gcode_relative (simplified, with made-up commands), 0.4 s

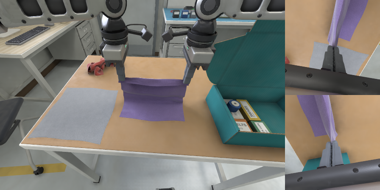R 435 -169 135, -1 0 -100, 99 -12 -1, 2. L 460 51 137, 0 0 -100, -99 11 0, 2. Base. Head -3 46. Camera 120 -4 391, 70 -4 -72, -5 -100 0

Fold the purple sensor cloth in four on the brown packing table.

T1 G91 G1 X-3.7 Y-0.5 Z-28.1 A0.0 B0.0 C0.0 S5.4
T2 G91 G1 X-3.2 Y0.4 Z-28.5 A0.0 B0.0 C0.0 S4.1
